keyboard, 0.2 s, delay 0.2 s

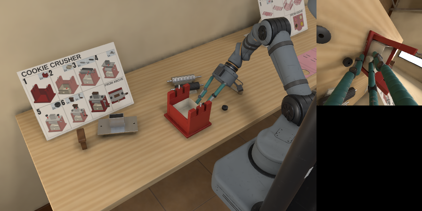R 187 821 911, -60 66 -45, 27 -36 -89, 33. Base. Camera 872, -1 67 74, 100 1 0

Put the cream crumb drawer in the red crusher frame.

> d13 r14 w11 e1 l1
